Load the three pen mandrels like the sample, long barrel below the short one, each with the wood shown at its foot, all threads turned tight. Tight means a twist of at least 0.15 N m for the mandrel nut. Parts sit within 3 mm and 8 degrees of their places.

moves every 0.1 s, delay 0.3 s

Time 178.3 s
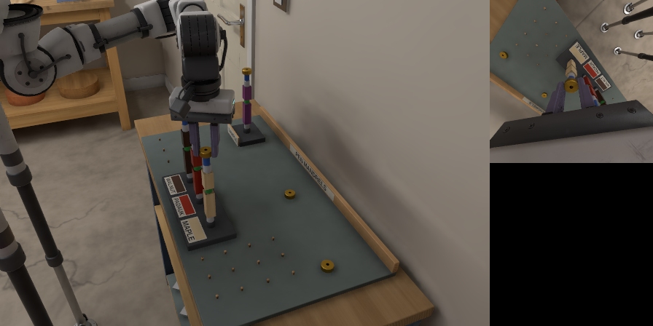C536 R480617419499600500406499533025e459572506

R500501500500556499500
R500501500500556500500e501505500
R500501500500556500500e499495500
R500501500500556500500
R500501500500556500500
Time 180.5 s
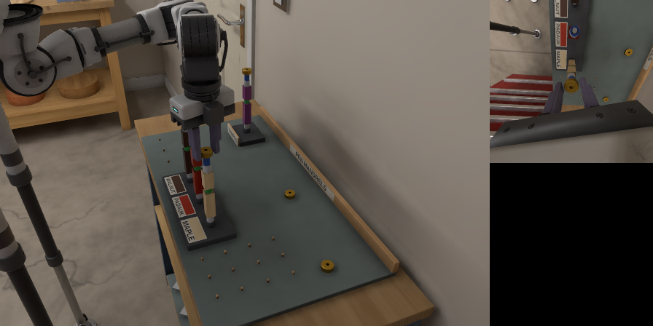C536 R480617419499600500572501570032e459573506

R501500500500444500500
R500500500500444500500
R500500500500443500500e497492501
R500500500500443500500
R500500500499444500500
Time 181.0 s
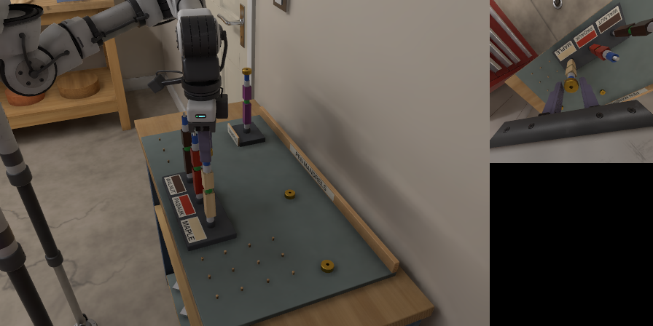C536 R480617420499600501478499598032e456561506

R500500500500444500500
R500500500500444500500e497488497
R500500499500444500500e499495499
R500500500500444500500e501504501
R500500500500444500500
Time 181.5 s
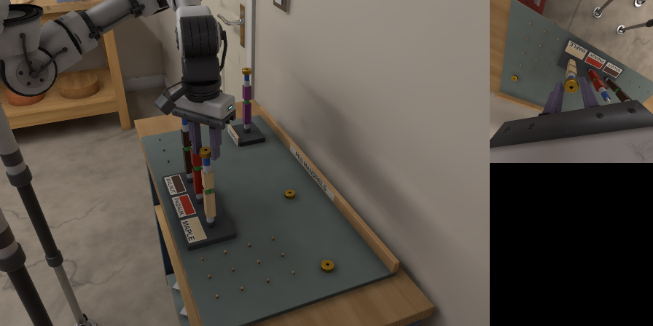C536 R480617420499600501405499530032e454555506

R500500500500444499500e501503501
R500499500500444499500
R500500500499444500500e500502501
R500500500500443500500e501503500
R500500500500443500500e500500500
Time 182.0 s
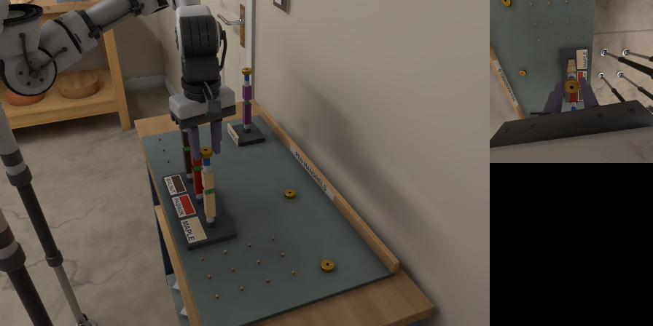C536 R480617419500600501426500433032e454555506

R500500500500444500500e501502500
R500500500500444500500
R500500500500444500500e501503500
R500500500500444500500e501503501
R500501500500444500500e499497500
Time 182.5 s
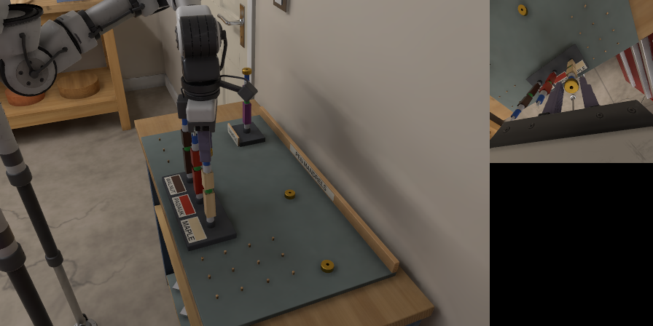C536 R480617420499600501511501401032e455555506

R500500500500444500500e500499499
R500500500500447500500
R500500500500467500500e498496500
R500500500500488500500
R500500500500498500500
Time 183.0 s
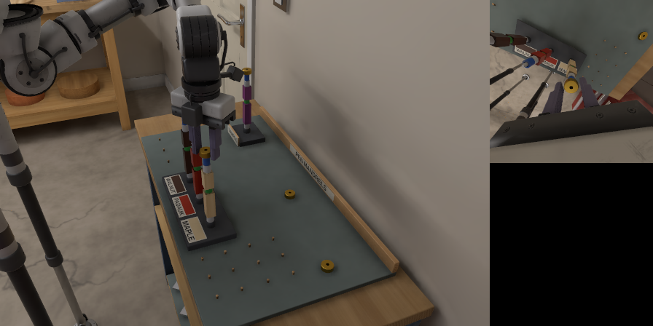C536 R480617419499600501591501458032e455555506

hold
R500500500500500500468
hold
hold
hold
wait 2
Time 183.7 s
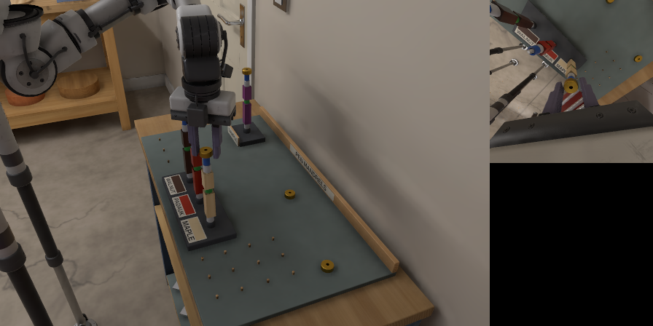C536 R480617420499600500598501478032e454554505

R500500500500504500500
R500500500500523500500
R500500500500544500500
R500500500500554500500
R501500500500556500500e506520503
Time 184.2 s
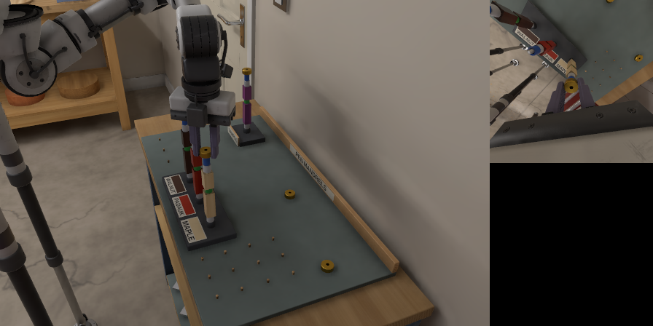C536 R480617420499600500597501476024e454554506

R501500500500557500500
R501500500500556500500
R500500500500556500500
R500500500500556500500e504517501
R500500500500556500500
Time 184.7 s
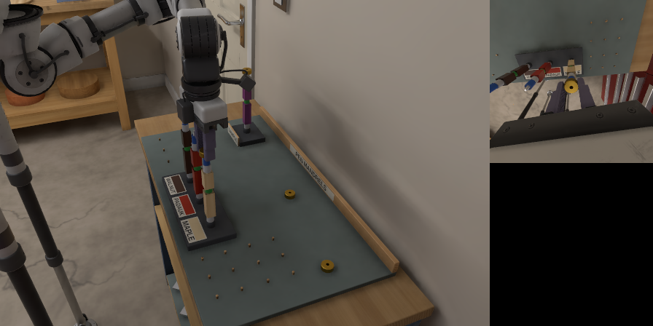C536 R480617419499600501528501404024e457564506

R501500500500556500500
R501500500500557500500
R501500500500557500500e499499502
R500500500500556500500
R500500500500556500500
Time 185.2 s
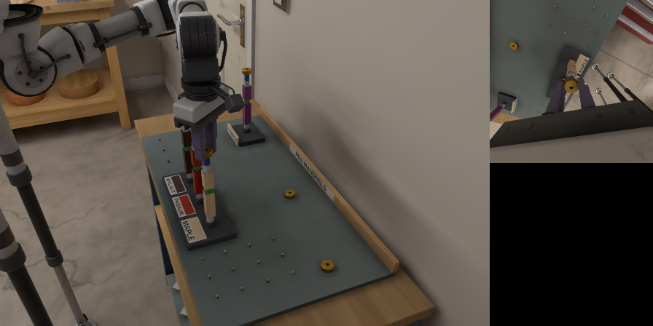C536 R480617419499600501439500421024e459571506

R500500500500556500500e499497501
R500500500500556500500
R500500500500556500500
R500500500500557500500e499498501
R500500500500557500500e498491500
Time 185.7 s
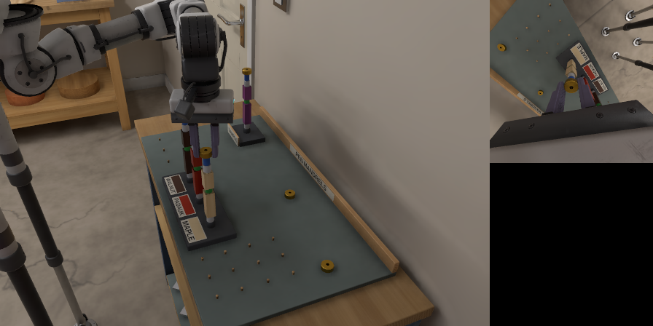C536 R480617419499600500403499523024e459572506

R500500500500556500500
R500500500500556500500
R500500500500556500500e500498499
R500500500500556500500e499494500
R500500500500556500500
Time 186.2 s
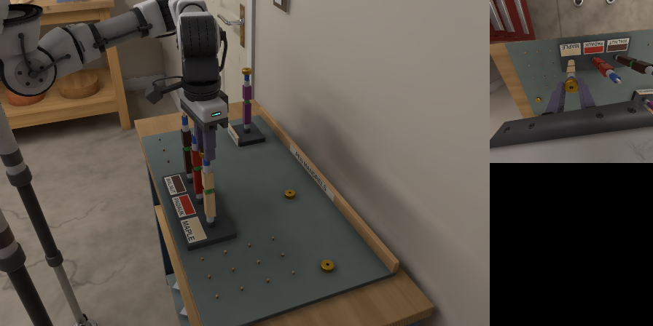C536 R480617419499600500461500592024e459572506

R500500500500557500500
R500500500500553500500
R500500500500533500500
R500500500500512500500
hold
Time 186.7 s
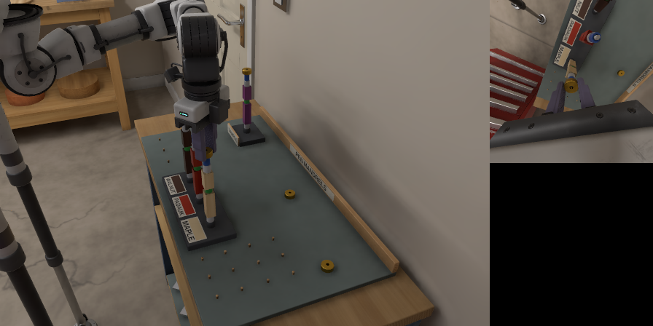C536 R480617419499600500568501574024e460575506

hold
R500500500500500500510
R500500500500500500507
hold
hold
R500500500500496500500
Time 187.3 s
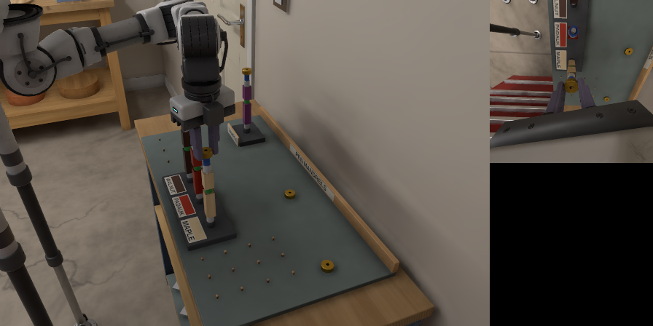C536 R480617419499600500581501559024e460576506

R500500500500477500500
R500500500500456500500
R500500500500446500500
R500500500500444500500
R500500500500444500500
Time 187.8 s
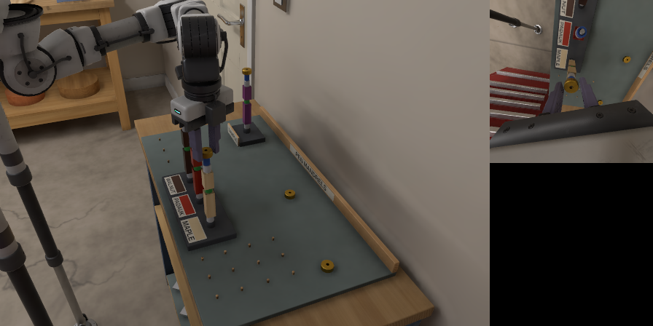C536 R480617419499600500557500582031e460573506

R500500500500444500500
R500500500500444500500
R500500500500443500500
R500500500500443500500
R500500500500444500500
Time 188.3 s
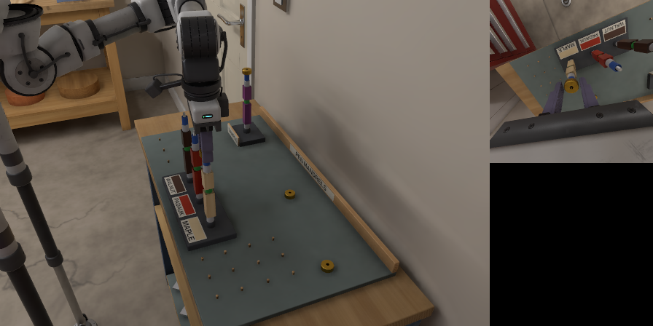C536 R480617419499600501458499591031e458565506

R501499500500444500500
R500499500499444500500
R500500500499444500500e494485499
R500500500500444500500e499498500
R500500500500444500500
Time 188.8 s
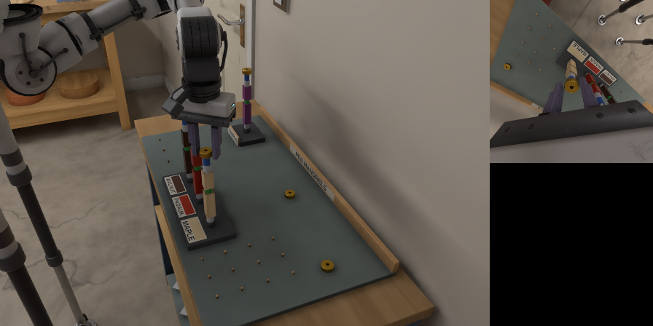C536 R480617419499600500400499509031e455556506

R500500500500444500500e501503500
R500500500500444500500e501502500
R500500500500444500500e502504499
R500500500500443500500e500501501
R500500500500443500500e500498498
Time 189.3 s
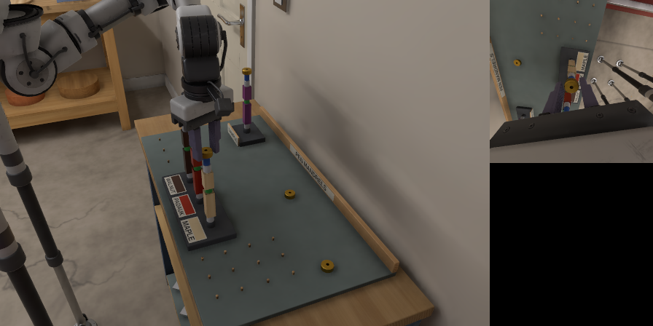C536 R480617419499600500441500419031e454555506

R500500500500444500500e501501499
R500500500500444500500e500498499
R500500500500444500500e501503500
R500499500500444500500e500500500
R500500500500444500500
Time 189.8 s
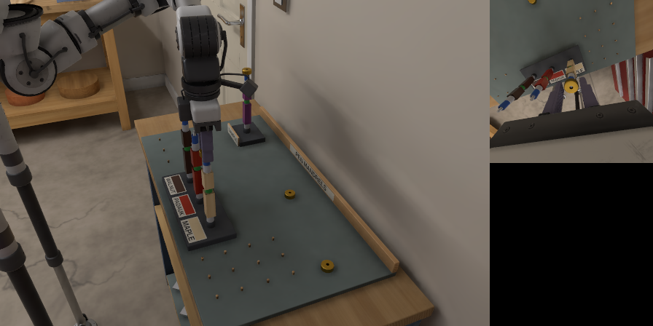C536 R480617419499600500541501409031e454555506

R500500500500447500500
R500500500500467500500
R500499500500488500500
hold
R500500500
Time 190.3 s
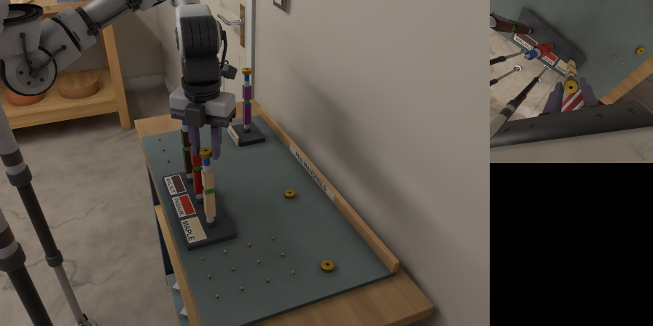C536 R480617419499600501597501476031e453550505

R500500500500500500468
hold
hold
hold
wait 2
R500500500500504500500
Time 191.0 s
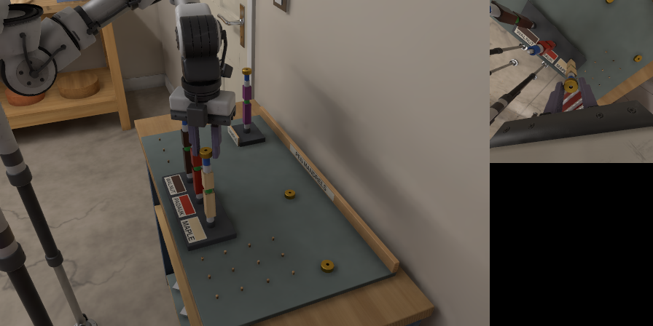C536 R480617420499600501597501478025e453550505

R500500500500523500500
R500500500500544500500e506519504
R500500500500554500500
R500500500500556500500
R500500500500556500500
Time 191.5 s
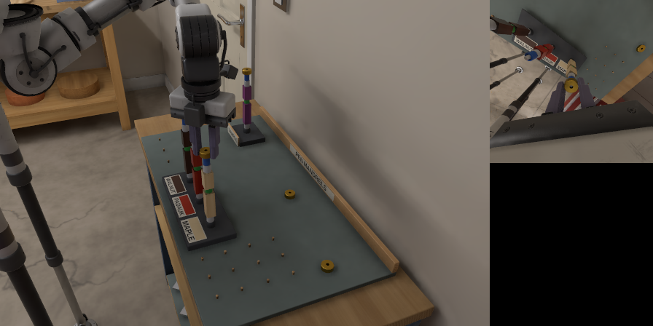C536 R480617420499600501590501456025e453551505

R501500500500556500500
R501500500500557500500e506520500
R501500500500557500500
R501500500500556500500
R500501500500556500500
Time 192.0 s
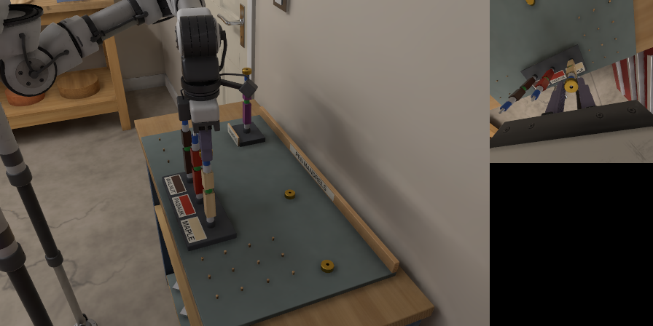C536 R480617419499600501508501400025e456562506

R501501500500556500500
R501501500500556500500
R501501500500556500500e500501501
R500501500500556500500
R500501500500556500500
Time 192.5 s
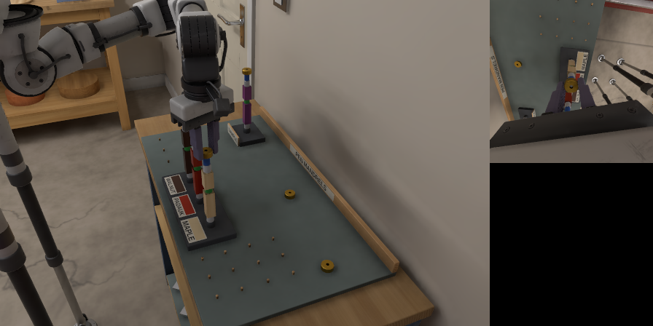C536 R480617419499600500412500452025e459571506

R500501500500557500500e500499499
R500501500500557500500e498492501
R500501500500556500500
R500501500500556500500
R500501500500556500500e500499499
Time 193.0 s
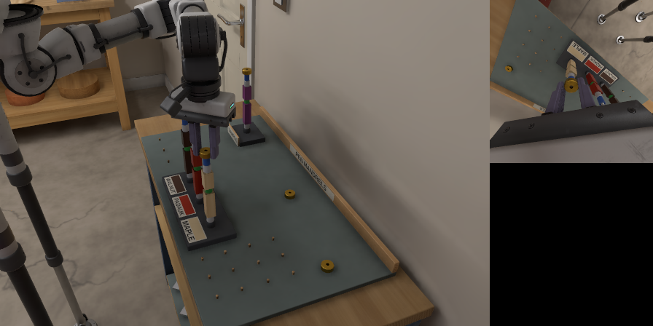C536 R480617419499600500410499543025e459572506

R500501500500557500500e499495500
R500501500500557500500
R500501500500556500500e500501500
R500501500500556500500e499495500
R500501500500556500500
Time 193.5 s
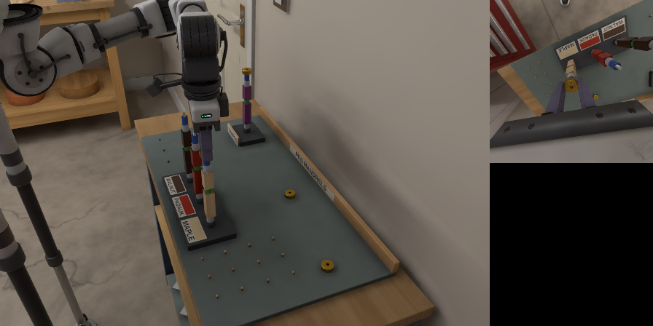C536 R480617419499600500492500600025e459571506

R500501500500553500500
R500501500500533500500
R500501500500512500500
hold
R500501500500500500500
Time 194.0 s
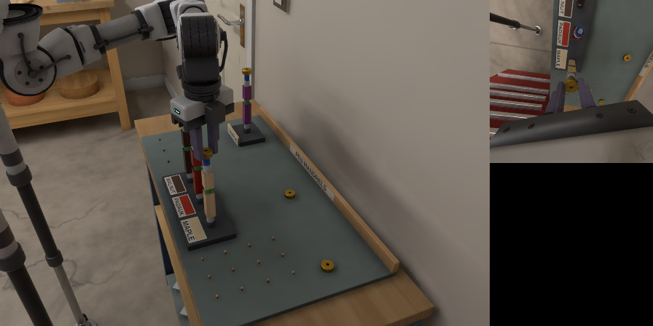C536 R480617419499600500580501561025e460574506

R500501500500500500510
R500501500500500500507
hold
hold
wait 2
R500500500500496500500
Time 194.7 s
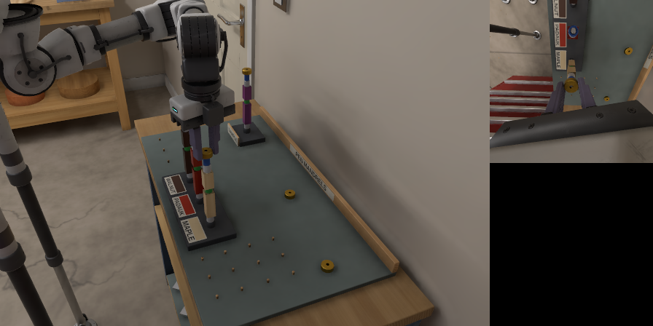C536 R480617419499600500581501558033e460574506

R500500500500477500500
R500500500500456500500
R500499500500445500500
R500499500500444500500
R500500500500444500500
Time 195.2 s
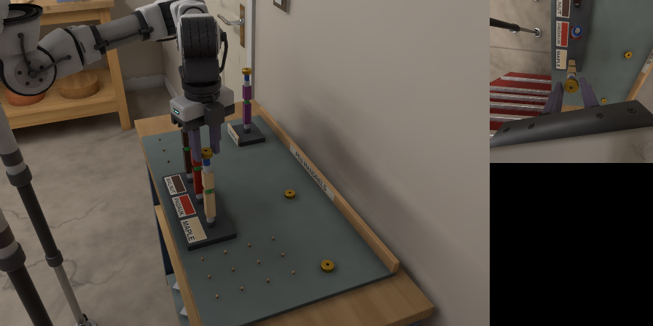C536 R480618419499600500565500576032e459572506

R500500500500444500500
R501500500500444500500
R500500500500443500500
R500500500500443500500
R500500500500444500500
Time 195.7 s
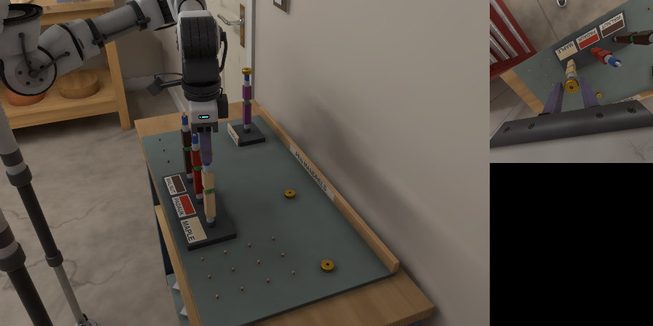C536 R480617419499600501468499595032e457563506

R500500500500444500500
R500500500500444499500e497494501
R500500500500444499500e499498500
R500500500499444500500e500502501
R500499500499444500500e500502501
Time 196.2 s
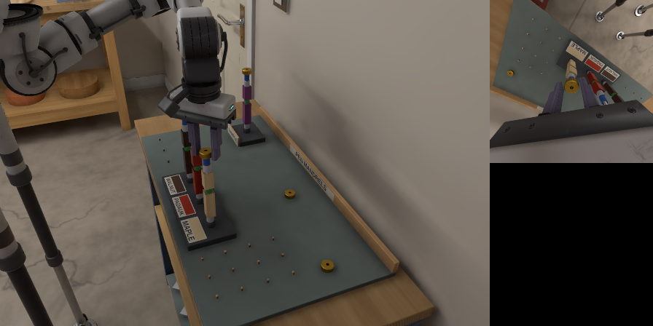C536 R480617419499600501405499530032e455556506

R500500500500444500500
R500500500500444500500e500500499
R500500500500444500500e500501500
R500500500500444500500e501502500
R500500500500443500500e501501500
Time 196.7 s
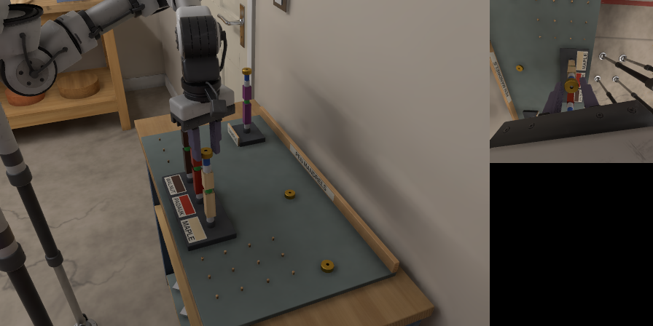C536 R480617420499600501433500425032e454555506

R500500500500443500500e500499500
R500500500500444500500e501502500
R500500500500444500500
R500501500500444500500e501503500
R500500500500444500500e500502501
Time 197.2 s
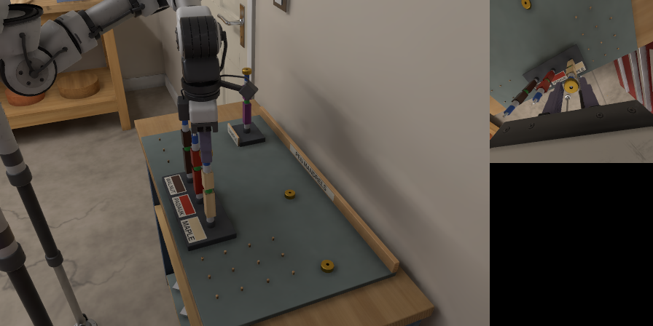C536 R480617420499600501521501402032e455555506

R500500500500447500500
R500500500500467500500
R500500500500488500500
R500500500
hold
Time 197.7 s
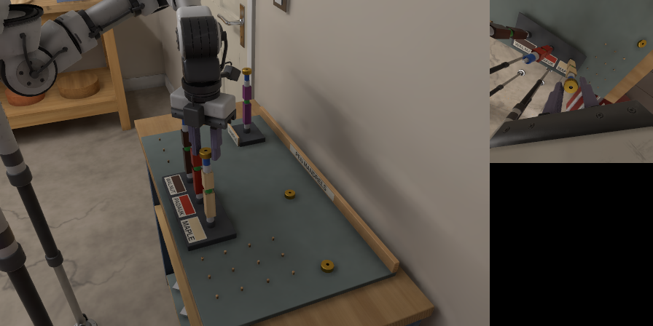C536 R480617420499600501596501473032e454553505

R500499500500500500468
hold
R500500500
hold
hold
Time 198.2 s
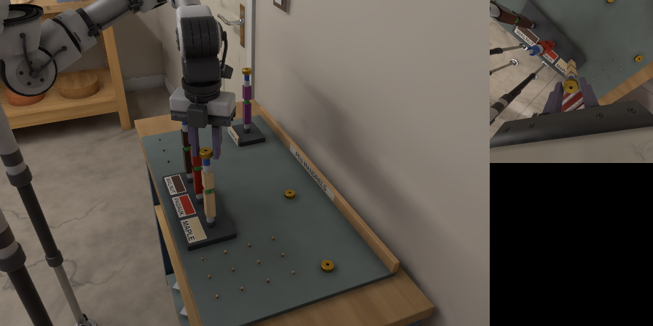C536 R480617420499600500598501478032e454553505

hold
R500500500500504500500
R500500500500523500500
R500500500500544500500e506518502
R500500500500554500500
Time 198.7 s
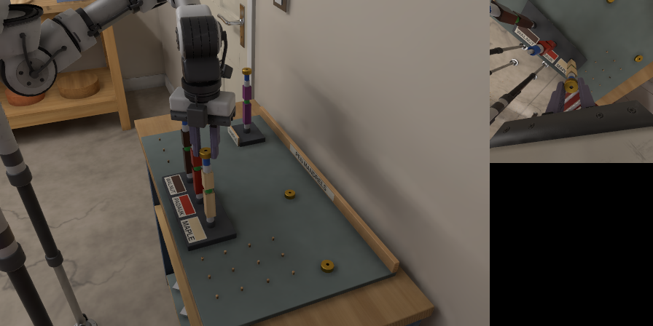C536 R480617420499600500597501477024e454553505

R500500500500556500500
R500500500500557500500
R500500500500556500500
R500500500500556500500e506519499
R500500500500556500500
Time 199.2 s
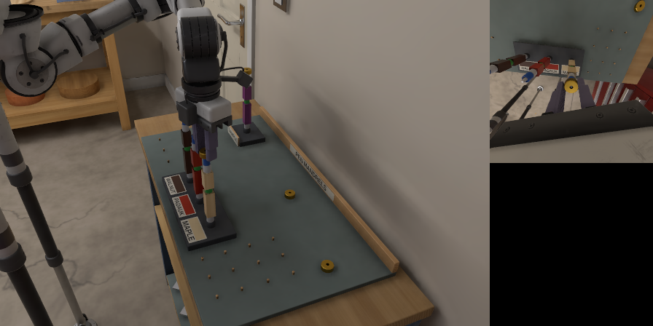C536 R480617420499600501556501417024e456560506

R500500500500556500500
R500500500500556500500
R500500500500557500500
R500500500500557500500e500501500
R500500500500556500500
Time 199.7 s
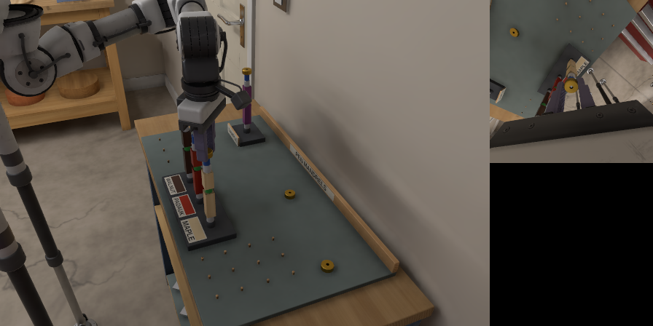C536 R480617419499600501457500410024e459569506

R500501500500556500500
R500501500500556500500e501505500
R500501500500556500500e498492501
R500501500500557500500
R500501500500557500500
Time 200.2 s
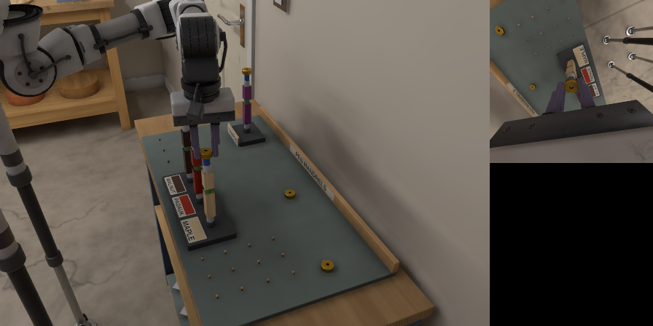C536 R480617419499600500400499502024e459573506

R501501500500556500500e499497501
R501501500500556500500
R501501500500556500500
R501501500500557500500e501505500
R500501500500557500500e498492501
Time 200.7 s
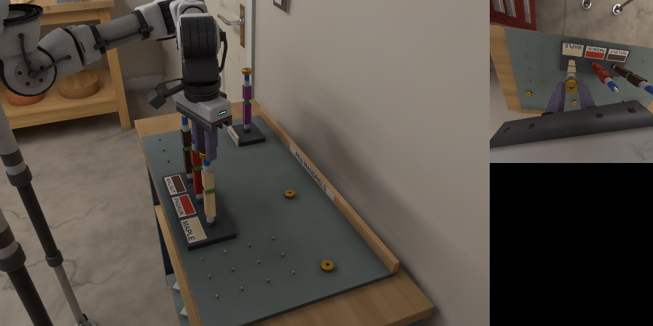C536 R480617419499600500443499582024e459572506

R500501500500557500500
R500500500500557500500
R501500500500553500500
R500500500500534500500
R500500501500513500500
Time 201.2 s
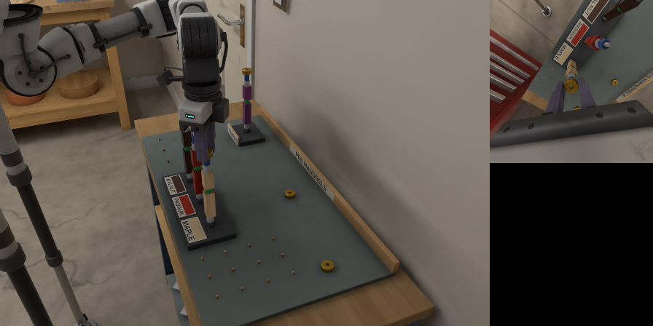C536 R480618420499600501551500586025e460573506

hold
hold
R500500500500500500517
hold
hold
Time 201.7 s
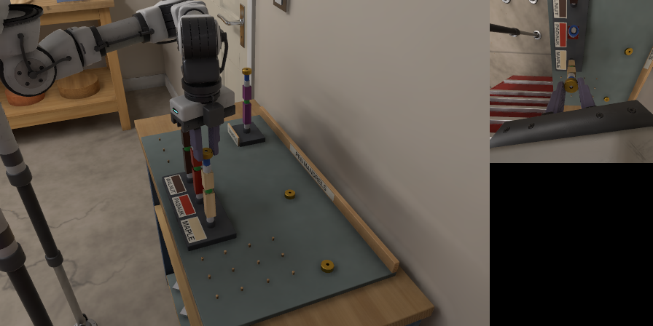C536 R480618419499600500581501559024e460575506

hold
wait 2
R501499500
R505492498
R512487495500499500500
R524492489500495500500
